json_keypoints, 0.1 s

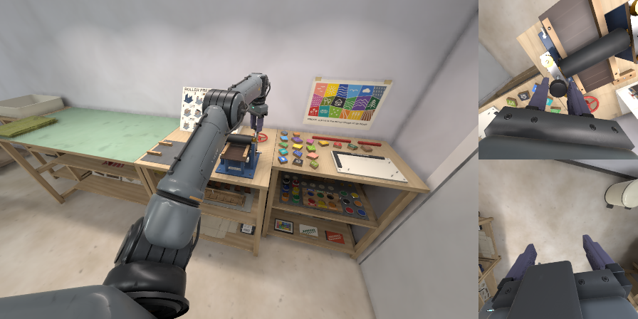R 420 -330 260, 0 0 -100, 0 -100 0, 94. L 349 836 237, 0 0 -100, -47 88 0, 37. Base. Head 83 36. Camera 171 87 602, 10 80 -59, 99 -12 0
{"right": {"points": [420.2, -330.3, 379.8, 420.3, -273.3, 259.8, 420.2, -387.3, 259.8]}, "left": {"points": [349.1, 835.6, 357.3, 335.9, 861.2, 237.4, 362.8, 811.0, 237.2]}, "base": [0.0, 0.0, 0.000], "head": [1.449, 0.636]}

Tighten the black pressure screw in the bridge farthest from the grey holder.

{"left": {"points": [349.1, 835.5, 356.9, 340.0, 853.5, 237.0, 358.7, 818.6, 236.8]}, "base": [-0.1, -0.1, 0.000], "head": [1.448, 0.637]}
